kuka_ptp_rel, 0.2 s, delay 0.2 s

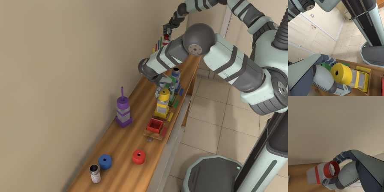R joints 118 36 22 71 43 1 -3, 602 -473 118, 1 1 -100, 65 -76 0, 53, tips 13 7 104, 20 72 106, 5 72 105, -8 34 56. L joints 130 8 9 96 -30 -49 -99, 443 93 154, 1 1 -100, 52 85 1, 63, tips 12 -1 104, 20 -77 105, 5 -77 105, -8 -34 53. Torso joints 787. Base. Camera 245 875 875, 26 -69 -68, -93 -37 2

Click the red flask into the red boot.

R: PTP_REL {A1 -0.09, A2 -0.02, A3 0.00, A4 -0.10, A5 -0.04, A6 -0.04, A7 -0.01}
R: GRIP(53.0)
L: PTP_REL {A1 3.83, A2 2.55, A3 1.51, A4 9.94, A5 7.18, A6 19.21, A7 15.37}
L: SET_ring({ring_x 0.0, ring_y 0.0, ring_z 1.0})
